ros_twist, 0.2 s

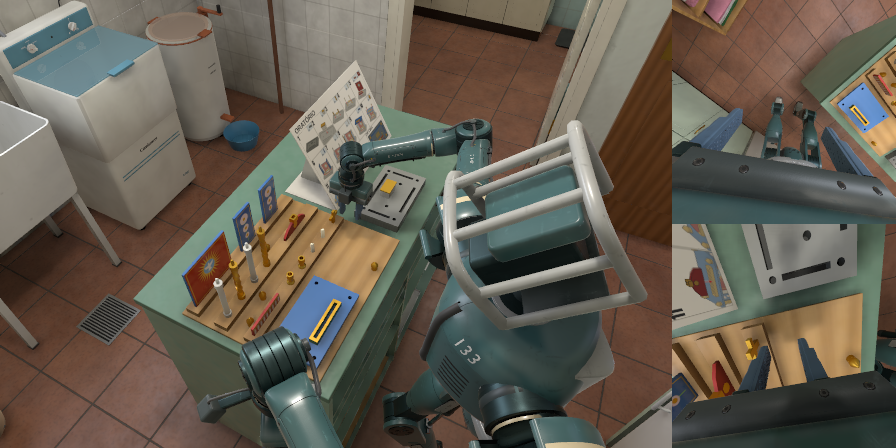R 247 -554 92, 0 -1 -100, -86 52 0, 39. L 391 145 400, 0 0 -100, 0 -100 0, 110. Base. Camera 331 391 1108, -3 -66 -75, -100 5 -1

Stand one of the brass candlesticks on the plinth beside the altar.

right_twist: {linear: {x: 0.171, y: 0.165, z: 0.017}, angular: {x: 0.02, y: -0.02, z: 0.00}}
right_gripper: {position: 0.039}
left_twist: {linear: {x: 0.000, y: 0.000, z: 0.000}, angular: {x: 0.00, y: 0.00, z: 0.00}}
left_gripper: {position: 0.110}
cmd_vel: {linear: {x: 0.000, y: 0.000}, angular: {z: 0.00}}
